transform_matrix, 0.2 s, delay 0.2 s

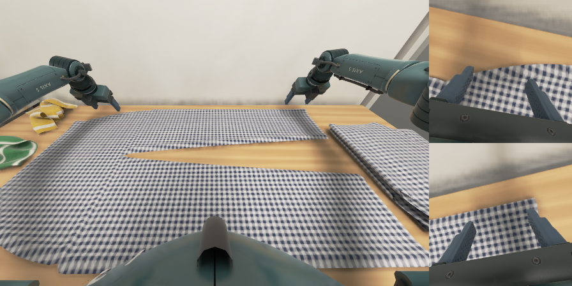R 717 -364 889, 48 -1 -88, 0 -100 2, 80. L 681 463 879, 48 14 -87, 4 -99 -14, 80. Base. Head 0 43. Camera 112 0 1200, 73 0 -68, 0 -100 0
right matrix: 0.880 0.003 0.476 0.717 0.011 -1.000 -0.013 -0.364 0.476 0.017 -0.879 0.889; gripper: 0.080
left matrix: 0.878 0.042 0.478 0.681 -0.031 -0.989 0.143 0.463 0.478 -0.140 -0.867 0.879; gripper: 0.080
base: 0.000 0.000 0.000
head: 0.001 0.752

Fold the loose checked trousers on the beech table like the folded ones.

right matrix: 0.850 -0.002 0.526 0.743 0.007 -1.000 -0.015 -0.369 0.526 0.017 -0.850 0.864
left matrix: 0.872 0.042 0.488 0.696 -0.037 -0.988 0.152 0.470 0.489 -0.150 -0.859 0.859
